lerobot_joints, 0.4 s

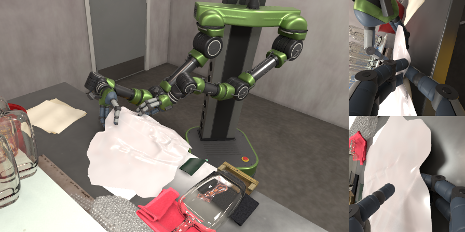R joints 68 41 80 95 -100 95, 504 -683 808, 79 19 -59, -36 -63 -69, 33, tips 0 -26 145, 12 23 147, -12 25 147. L joints -63 56 57 16 -77 6, 429 -568 810, 34 -91 -24, -37 11 -92, 0, tips 0 5 147, 12 -6 148, -12 -5 148. Torso joints 268. Camera 1350 -570 1403, -83 13 -55, 11 99 7
{"right_j1.pos": 68.0, "right_j2.pos": 41.0, "right_j3.pos": 79.6, "right_j4.pos": 95.3, "right_j5.pos": -99.8, "right_j6.pos": 95.4, "right_grip.pos": 26, "right_thumb_x.pos": 0.0, "right_thumb_y.pos": -26.0, "right_thumb_z.pos": 145.2, "right_index_x.pos": 11.5, "right_index_y.pos": 23.4, "right_index_z.pos": 147.0, "right_middle_x.pos": -11.5, "right_middle_y.pos": 25.0, "right_middle_z.pos": 146.8, "left_j1.pos": -63.3, "left_j2.pos": 56.0, "left_j3.pos": 57.2, "left_j4.pos": 15.5, "left_j5.pos": -77.2, "left_j6.pos": 5.7, "left_grip.pos": 0, "left_thumb_x.pos": 0.0, "left_thumb_y.pos": 4.8, "left_thumb_z.pos": 146.8, "left_index_x.pos": 11.5, "left_index_y.pos": -6.3, "left_index_z.pos": 147.6, "left_middle_x.pos": -11.5, "left_middle_y.pos": -5.1, "left_middle_z.pos": 147.6, "t1.pos": 267.5}

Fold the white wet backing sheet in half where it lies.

{"right_j1.pos": 68.7, "right_j2.pos": 42.9, "right_j3.pos": 75.6, "right_j4.pos": 97.2, "right_j5.pos": -103.6, "right_j6.pos": 94.5, "right_grip.pos": 15, "right_thumb_x.pos": 0.0, "right_thumb_y.pos": -19.8, "right_thumb_z.pos": 146.2, "right_index_x.pos": 11.5, "right_index_y.pos": 14.2, "right_index_z.pos": 147.0, "right_middle_x.pos": -11.5, "right_middle_y.pos": 17.2, "right_middle_z.pos": 146.7, "left_j1.pos": -63.3, "left_j2.pos": 56.0, "left_j3.pos": 57.2, "left_j4.pos": 15.5, "left_j5.pos": -77.2, "left_j6.pos": 5.7, "left_grip.pos": 0, "left_thumb_x.pos": 0.0, "left_thumb_y.pos": -10.3, "left_thumb_z.pos": 139.3, "left_index_x.pos": 11.5, "left_index_y.pos": 4.1, "left_index_z.pos": 142.9, "left_middle_x.pos": -11.5, "left_middle_y.pos": 6.3, "left_middle_z.pos": 142.8, "t1.pos": 267.5}
